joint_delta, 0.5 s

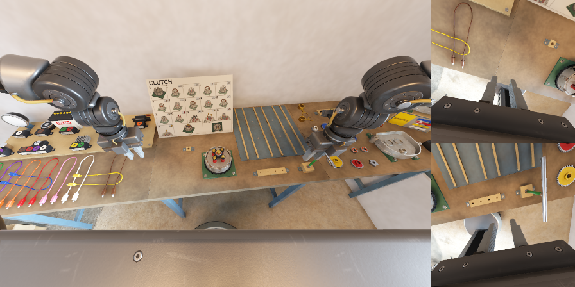R joints 120 54 -123 136 -72 6 -19, 384 -344 193, 0 0 -100, 12 -99 0, 30. L joints 114 45 -117 135 -72 5 8, 397 291 188, 1 0 -100, 20 -98 1, 26. Torso joints 758. Base. Head 0 54. Camera 123 0 639, 58 0 -81, 0 -100 0

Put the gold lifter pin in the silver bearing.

R499499500500500499501500 L549588451502485512420500 B500500500
